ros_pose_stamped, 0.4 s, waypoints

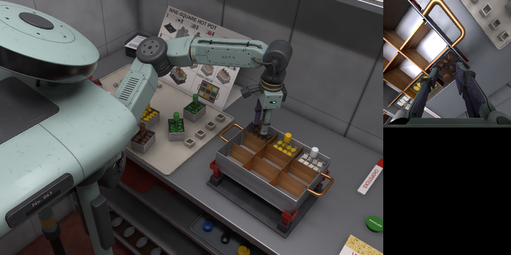R 678 -234 181, 0 0 -100, 72 70 1, 38. Base. Camera -165 -603 945, 59 45 -66, 64 -77 4
pose: {position: {x: 0.6778, y: -0.2341, z: 0.1809}, orientation: {x: 0.390, y: 0.921, z: 0.002, w: 0.001}}
gripper: {position: 0.0381}
base: {forward: 0.0000, left: 0.0000, turn_left: 0.000}

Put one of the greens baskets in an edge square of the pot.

pose: {position: {x: 0.6759, y: -0.2261, z: 0.2132}, orientation: {x: 0.391, y: 0.921, z: 0.002, w: 0.001}}
base: {forward: -0.0001, left: -0.0001, turn_left: 0.000}
